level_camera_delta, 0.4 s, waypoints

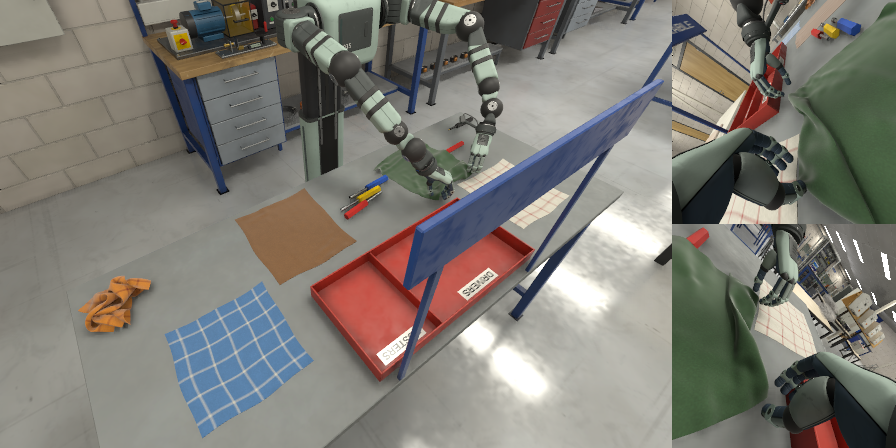R 322 731 842, 5 100 0, 100 -5 -3, 24, tips 13 21 104, 17 58 106, 4 57 105, -11 58 103. L 469 733 983, -2 100 -6, 36 6 93, 25, tips 12 -21 104, 18 -58 105, 3 -58 105, -11 -58 102. Base. Camera 770, -1 72 69, 100 1 0

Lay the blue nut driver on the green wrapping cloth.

R425458573501553503499t500500500i500500500m500500500r500499500 L439458582504445501499t500500500i500500500r500500500 B500500500
